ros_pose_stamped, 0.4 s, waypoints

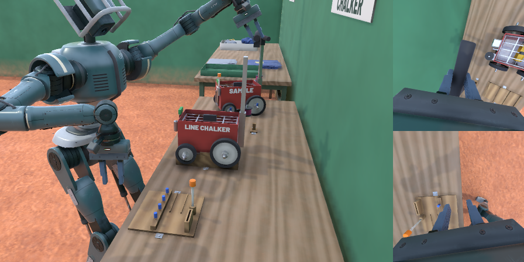R 426 -330 942, 6 -6 -100, -87 -50 -2, 38. L 559 434 1287, 48 16 -86, -81 -30 -51, 26. Base. Camera 1085 -942 1459, -48 79 -38, 86 52 0
right_pose: {position: {x: 0.4264, y: -0.3297, z: 0.9418}, orientation: {x: 0.865, y: -0.501, z: 0.041, w: 0.012}}
right_gripper: {position: 0.0378}
left_pose: {position: {x: 0.5589, y: 0.4336, z: 1.2869}, orientation: {x: -0.792, y: 0.552, z: -0.156, w: 0.211}}
left_gripper: {position: 0.0261}
base: {forward: 0.0000, left: 0.0000, turn_left: 0.000}

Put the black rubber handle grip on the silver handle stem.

right_pose: {position: {x: 0.4263, y: -0.3297, z: 0.9419}, orientation: {x: 0.865, y: -0.501, z: 0.041, w: 0.012}}
left_pose: {position: {x: 0.5550, y: 0.3237, z: 1.2835}, orientation: {x: -0.791, y: 0.553, z: -0.156, w: 0.209}}
left_gripper: {position: 0.0012}
base: {forward: 0.0000, left: 0.0002, turn_left: 0.000}
